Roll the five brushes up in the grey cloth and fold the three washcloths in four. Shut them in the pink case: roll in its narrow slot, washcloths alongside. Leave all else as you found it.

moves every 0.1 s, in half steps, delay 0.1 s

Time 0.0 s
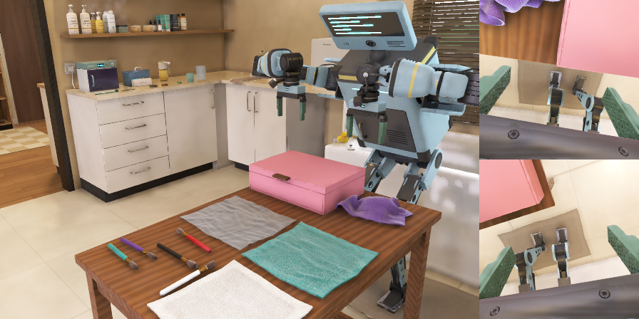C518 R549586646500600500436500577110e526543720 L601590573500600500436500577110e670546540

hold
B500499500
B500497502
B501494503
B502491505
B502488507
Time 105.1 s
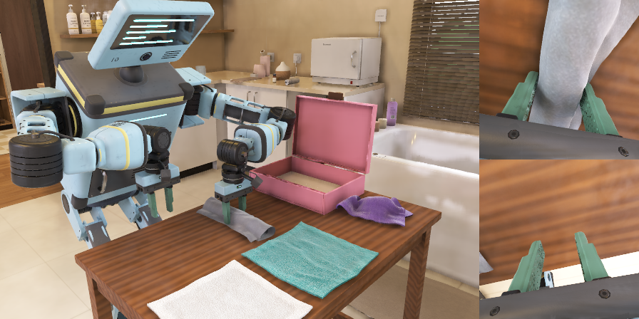C518 R442621508503600502424503435038e394560445 L492639529500600500425500434049e533579594

hold
hold
hold
L500500500500500500493
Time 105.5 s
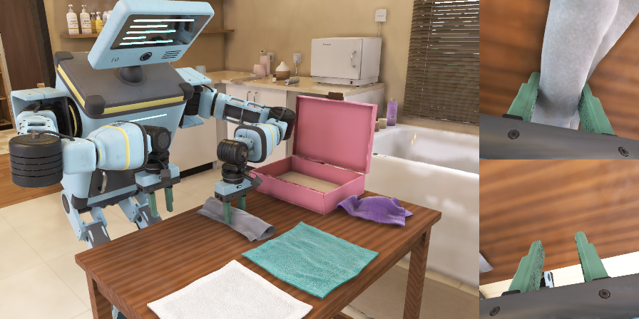C518 R442621508503600502424503435038e394560445 L492639529500600500425500434043e533579594

hold
hold
hold
L500500500500500500493
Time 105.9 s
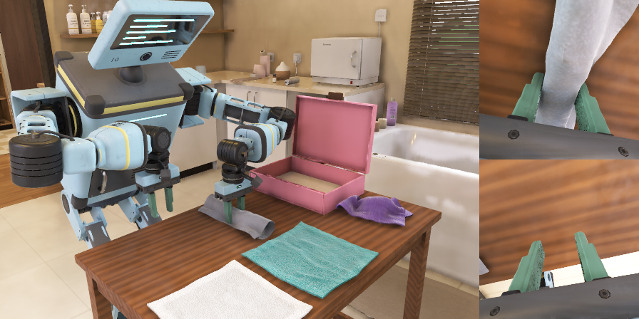C518 R442621508503600502424503435038e394560445 L492639529500600500425500434037e533579594

hold
hold
hold
L500502500500500500493
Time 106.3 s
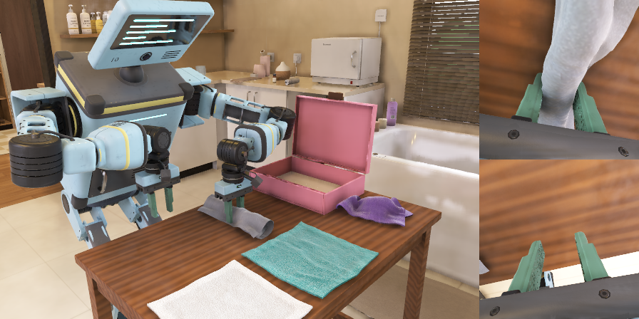C518 R442621508503600502424503435038e394560445 L492639529500600500425500434032e533579594

hold
hold
hold
L500504500500500500493
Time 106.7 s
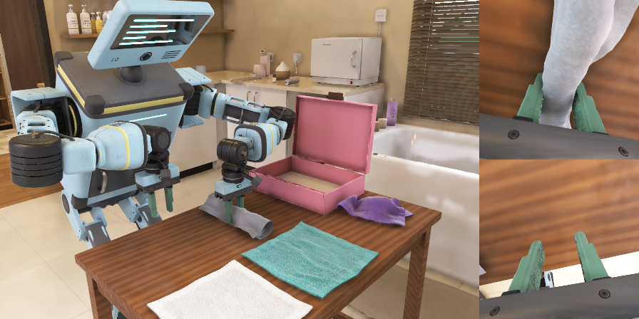C518 R442621508503600502424503435038e394560445 L492638529500600500425500434030e533579594

hold
hold
hold
L499504502500500500494
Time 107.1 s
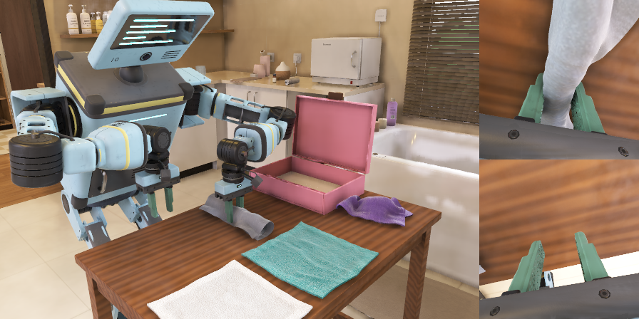C518 R442621508503600502424503435038e394560445 L492638529500600500425500434028e533579594

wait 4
L500502500500500500505
L500500500
L500498500
L500496500
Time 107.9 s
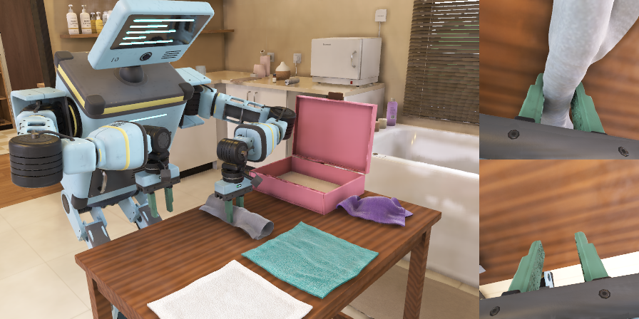C518 R442621508503600502424503435038e394560445 L492638529500600500425500434028e533579594

L500494500
L500492500e503490499
L500490500e503488499
L500488500
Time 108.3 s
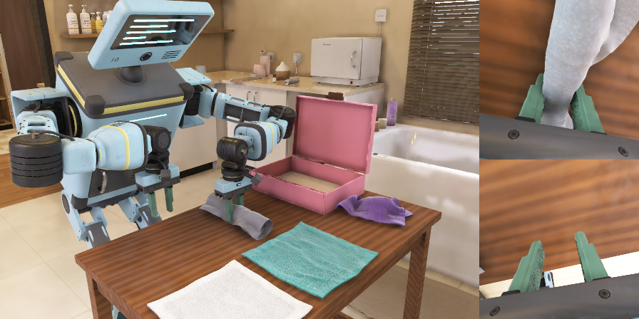C518 R442621508503600502424503435038e394560445 L492637529500600500425500434028e533578594

L500486500
L500484500
L500482500500500500505
L500482500
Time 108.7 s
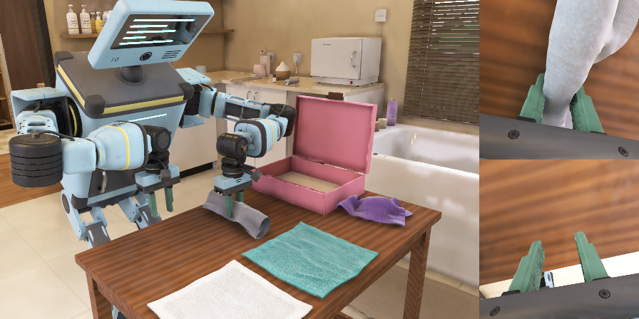C518 R442622508503600502424503435038e394560445 L492634529500600500425500434027e534576594

L500482500
L500484500
L500490500
L500496500
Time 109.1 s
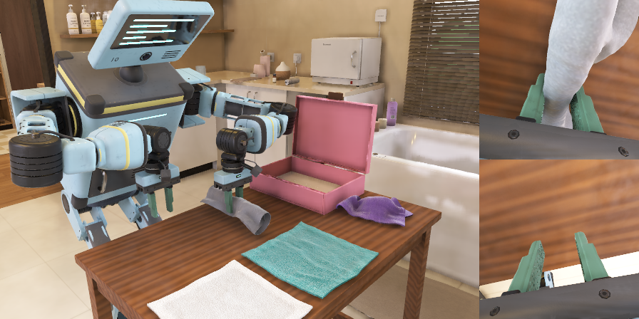C518 R442621508503600502424503435038e394560445 L492630529500600500425500434027e534575594

hold
hold
L503486502501498498500
L507470505504498498500
L512458508506498495500
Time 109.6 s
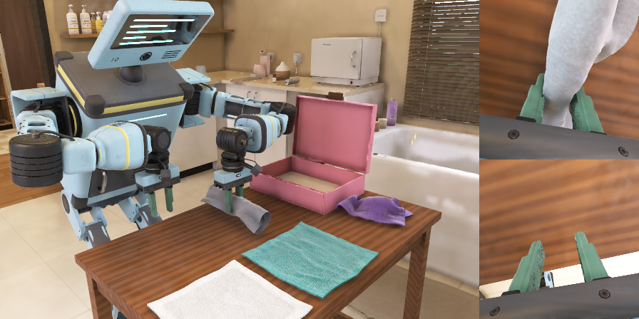C518 R442621508503600502424503435038e394560445 L493628529501600501425501433024e534573594

L516454511507498493505
L520458516507498493500
L525468520506498495505
L526478523505498493505
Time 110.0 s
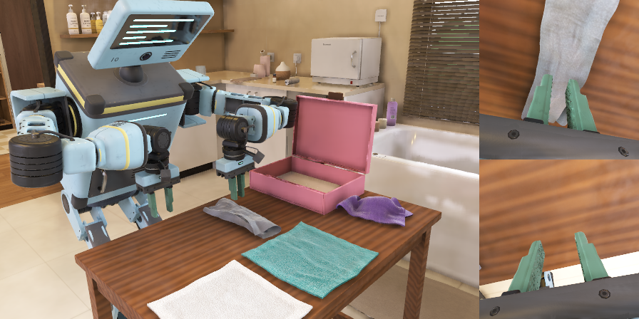C518 R442621508503600502424503435038e394560445 L496620531505600505426507433018e535569594

L517488514502500497505
L505496503501500498505
hold
hold
